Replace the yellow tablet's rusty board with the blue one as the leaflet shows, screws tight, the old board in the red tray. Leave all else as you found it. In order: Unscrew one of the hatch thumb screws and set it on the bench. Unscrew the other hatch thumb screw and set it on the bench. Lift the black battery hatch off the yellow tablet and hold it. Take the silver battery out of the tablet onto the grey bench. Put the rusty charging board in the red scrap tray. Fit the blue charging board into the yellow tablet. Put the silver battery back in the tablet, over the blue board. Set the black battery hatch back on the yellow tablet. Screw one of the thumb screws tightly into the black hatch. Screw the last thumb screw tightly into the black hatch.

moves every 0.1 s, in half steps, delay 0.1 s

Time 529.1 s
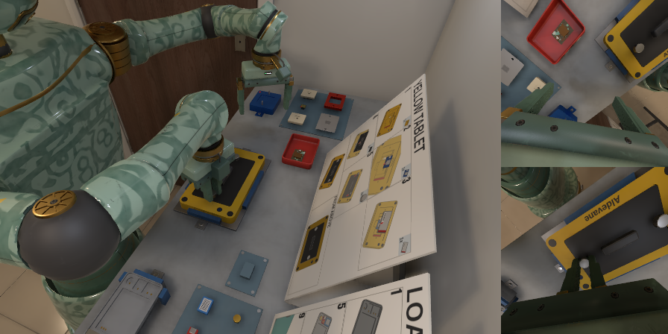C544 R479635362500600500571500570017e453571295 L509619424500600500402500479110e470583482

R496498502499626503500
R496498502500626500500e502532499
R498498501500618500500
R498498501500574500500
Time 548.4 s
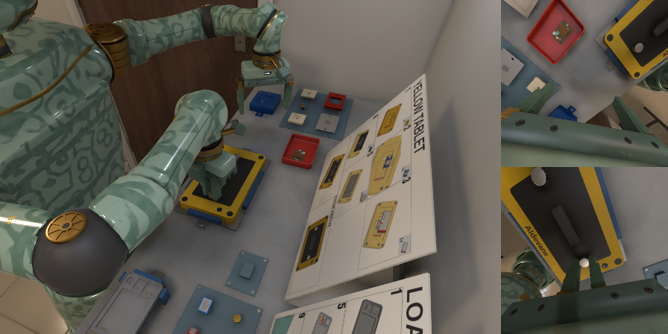C544 R479635362500600500582500443017e454578294 L509619424500600500402500479110e470583483

hold
hold
R497500499501500502517
hold
hold
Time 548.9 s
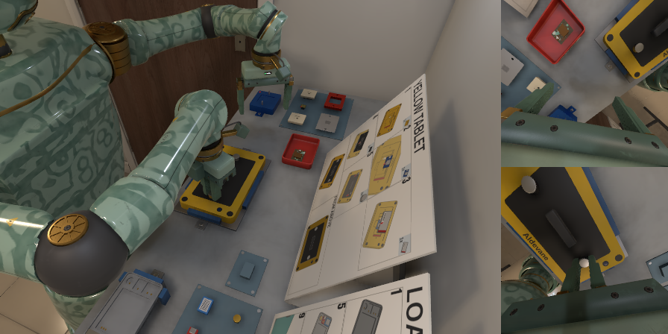C544 R479635362500600500576500435017e454579294 L509619424500600500402500479110e470583483

hold
hold
hold
R500498500
hold
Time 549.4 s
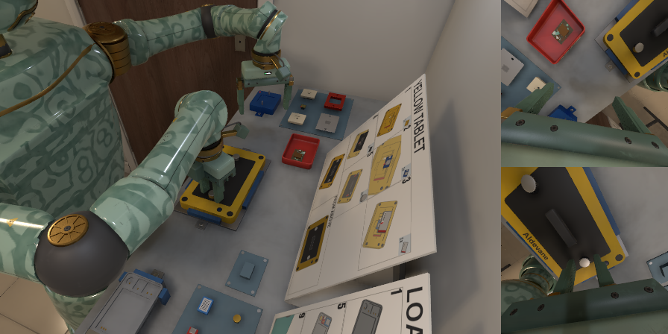C544 R478635362500600500576500435034e454579294 L509619424500600500402500479110e470583483

R500496500
R498484501
R497468499500496500500
R494454489499482498500
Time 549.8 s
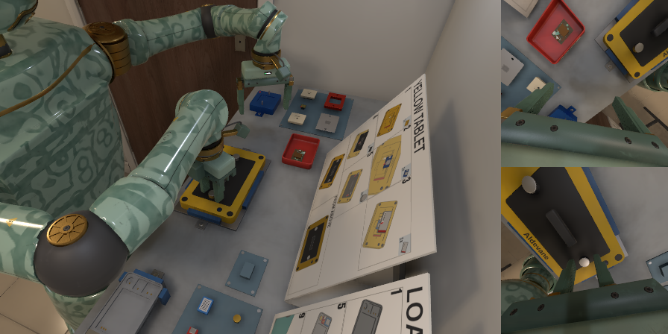C544 R479634362500600500576500435034e454578294 L509619424500600500402500479110e470583483

R491450475499470498528
R486460453500466500500
R480474434501464502528
R477482424500462500500
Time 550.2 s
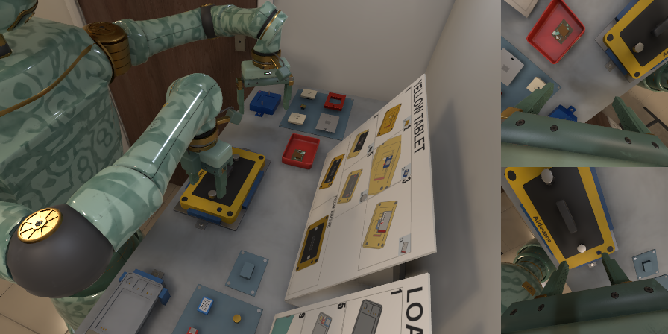C544 R477625357500600500586500450062e452571289 L509619424500600500402500479110e470583483

R477482424500462500519
R477482424498464501500
R477484428498466501509
R482486442498472501500
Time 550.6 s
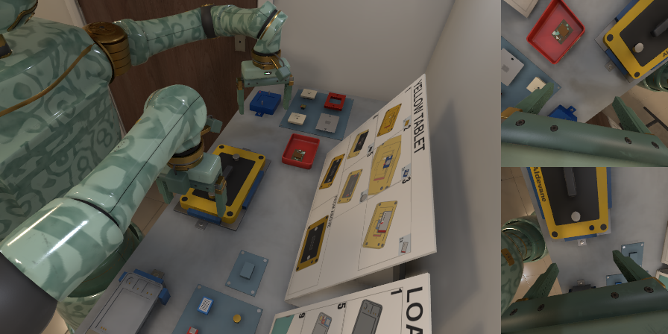C544 R472621342500600501597500474101e445568274 L509619424500600500402500479110e469583483

R487490459500480500500
R493494479
hold
R500500500498500501500
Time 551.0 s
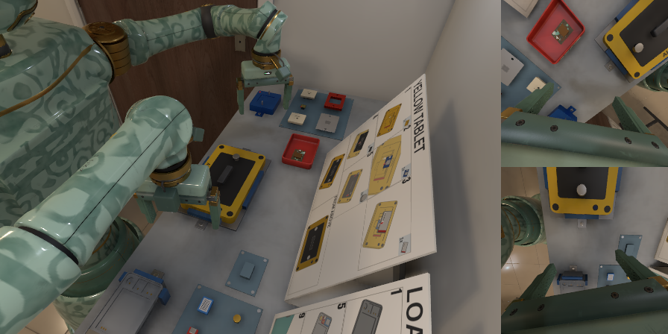C544 R470619332501600501599500489110e439566266 L509619424500600500402500479110e470583483

hold
hold
hold
hold
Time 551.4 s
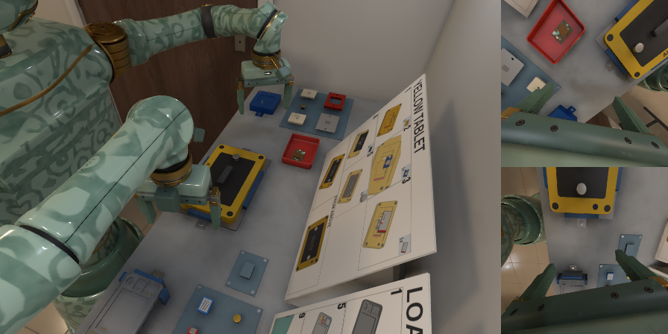C544 R470619332500600500599500489110e440565267 L509619424500600500402500479110e470583483

hold
hold
hold
hold
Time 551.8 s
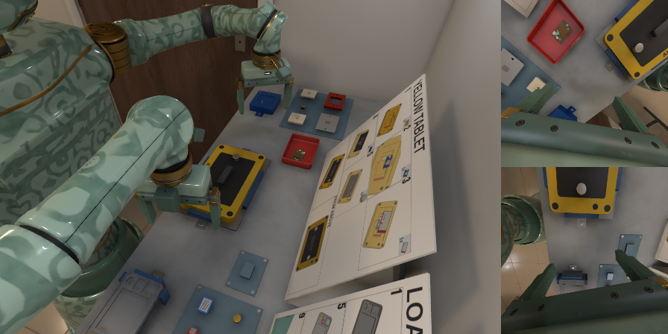C544 R470619332500600500599500489110e440565267 L509619424500600500402500479110e470583483

hold
hold
hold
hold
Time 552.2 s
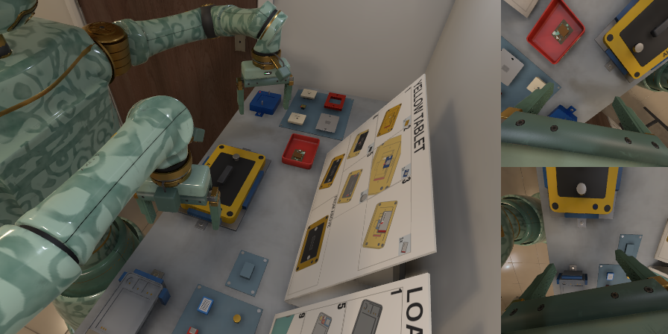C544 R470619332500600500599500489110e440565267 L509619424500600500402500479110e470583483

done
